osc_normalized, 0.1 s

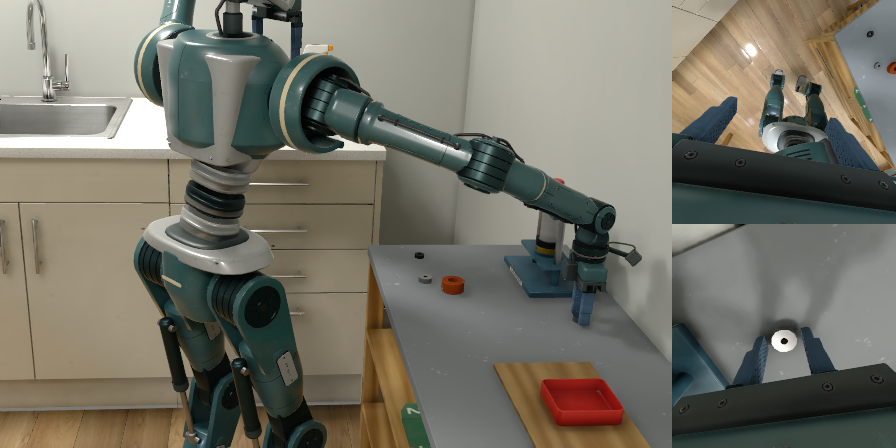R 433 -593 836, -1 0 -100, -71 -70 1, 42. L 260 126 1270, 0 0 -100, 0 -100 0, 110. Base. Camera -1093 -1340 1626, 68 64 -36, 69 -72 4

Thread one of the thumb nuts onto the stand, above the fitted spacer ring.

[0.000, 0.000, 0.000, 0.000, 0.000, 0.000, 0.23, 0.000, 0.000, 0.000, 0.000, 0.000, 0.000, -1.00, 0.000, 0.000, 0.000]
